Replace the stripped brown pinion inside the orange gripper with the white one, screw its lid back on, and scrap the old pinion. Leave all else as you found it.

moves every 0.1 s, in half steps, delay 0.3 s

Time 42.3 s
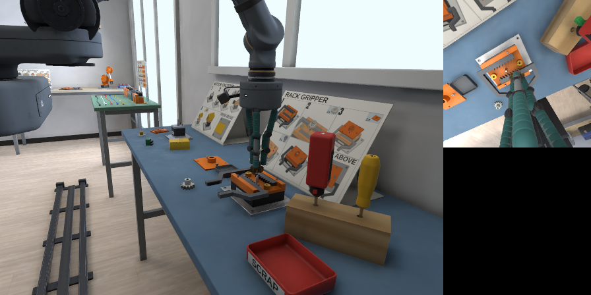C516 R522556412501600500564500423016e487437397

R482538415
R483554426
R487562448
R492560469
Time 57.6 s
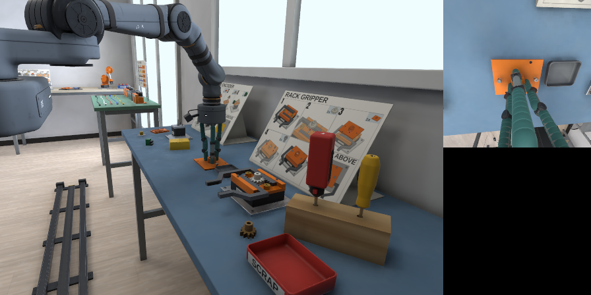C516 R491581490500600500593500462029e465471451

R500482500
R501466499
R508454485
R514452469
R526458443
R538466421
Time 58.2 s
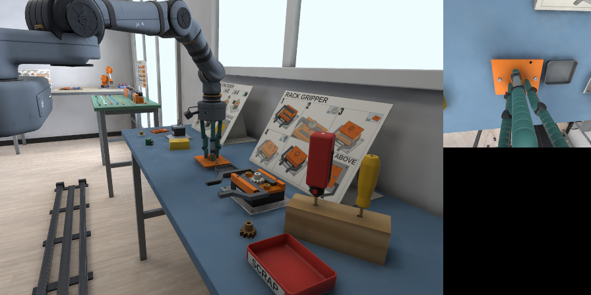C516 R491576490500600500593500462029e465466449

R543470412499498501500
R541470411
R541472411
R541472411
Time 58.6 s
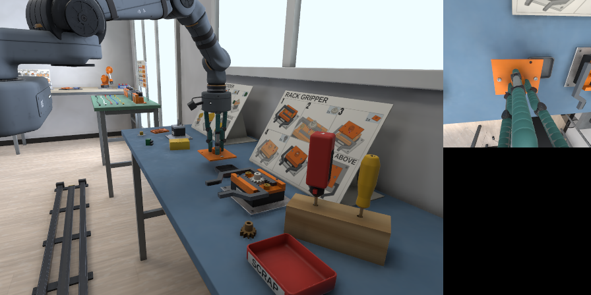C516 R498567476501600501593500462029e471454439

R544474411
R544478411500498500500
R543482410
R543484410
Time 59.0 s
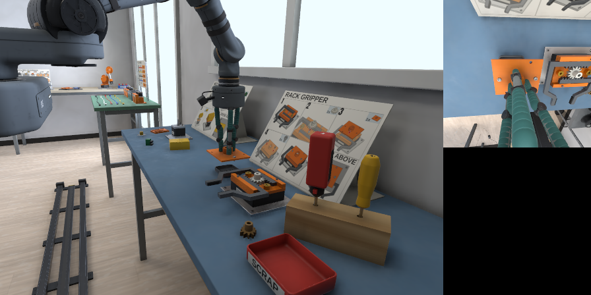C516 R507561457501600501593500463029e477445425

R543486410
R541488414497498500500
R534500428
R525512447
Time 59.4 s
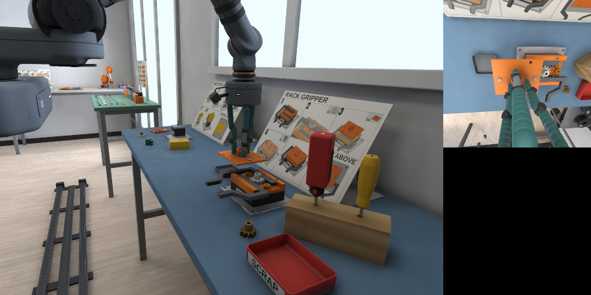C516 R517557437501600501593500464029e483441410

R515522471
R506526490500500500500
R500518500
hold
